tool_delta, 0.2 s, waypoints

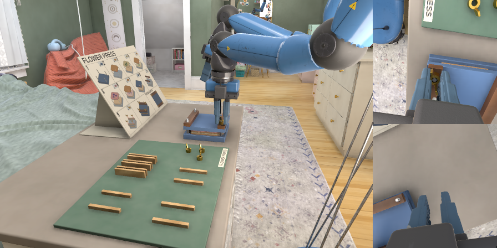R 69 200 1008, -31 94 15, 44 0 90, 20. L 104 289 791, 0 100 0, -96 0 28, 14. Base. Camera 362, -1 36 93, 100 2 0

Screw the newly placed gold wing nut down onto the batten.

R500500500501500500500 L500500500500500596496 B500501500
